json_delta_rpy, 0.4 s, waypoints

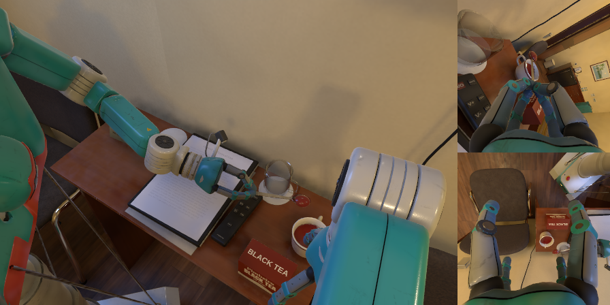R 519 -197 1066, 0 0 -100, 0 100 0, 126, tips 0 -73 123, 72 0 123, 0 72 123, -72 0 123. L 497 96 882, 85 -46 -26, 34 9 94, 0, tips 0 1 121, 5 0 121, 0 -7 122, -7 0 122. Camera 369 -325 1517, 12 64 -76, 98 -21 -2

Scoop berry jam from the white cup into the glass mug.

{"right": {"position": {"x": -0.2, "y": 0.0, "z": 0.1}, "rotation": {"roll": 0.0, "pitch": -0.1, "yaw": 0.0}}, "left": {"position": {"x": -12.0, "y": 56.9, "z": 12.5}, "rotation": {"roll": 1.5, "pitch": 4.9, "yaw": 9.8}, "thumb": {"thumb_x": -1.0, "thumb_y": -18.0, "thumb_z": -13.0}, "index": {"index_x": -32.0, "index_y": -5.0, "index_z": -29.0}, "middle": {"middle_x": -2.0, "middle_y": 39.0, "middle_z": -46.0}, "ring": {"ring_x": 39.0, "ring_y": 0.0, "ring_z": -47.0}}}
